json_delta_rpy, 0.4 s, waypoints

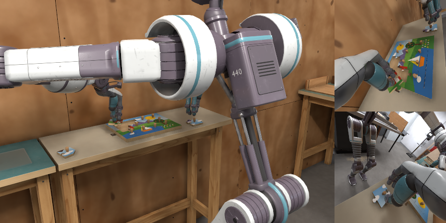R 515 -241 71, -2 4 -100, -49 87 4, 34, tips 21 30 153, 33 85 155, 9 85 155. L 611 146 86, 1 -2 -100, -69 72 -2, 1, tips 21 -45 153, 34 -65 155, 9 -68 155. Base. Camera -664 704 552, 79 -53 -31, -56 -83 -1

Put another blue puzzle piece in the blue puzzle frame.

{"right": {"position": {"x": -0.1, "y": -2.6, "z": -12.9}, "rotation": {"roll": -0.7, "pitch": 0.0, "yaw": 0.2}, "thumb": {"thumb_x": -0.1, "thumb_y": -0.1, "thumb_z": 0.2}, "index": {"index_x": 0.0, "index_y": 0.6, "index_z": 0.0}, "middle": {"middle_x": 0.0, "middle_y": -0.6, "middle_z": 0.0}}, "left": {"position": {"x": -3.0, "y": -40.6, "z": -4.6}, "rotation": {"roll": -0.2, "pitch": -0.3, "yaw": 24.7}, "grip": 0.00, "thumb": {"thumb_x": 0.9, "thumb_y": -5.1, "thumb_z": -1.1}, "index": {"index_x": -0.8, "index_y": 3.8, "index_z": -1.3}, "middle": {"middle_x": -0.2, "middle_y": 2.9, "middle_z": -1.2}}, "base": {"forward": 0.2, "left": 0.6, "turn_left": 0.0}}
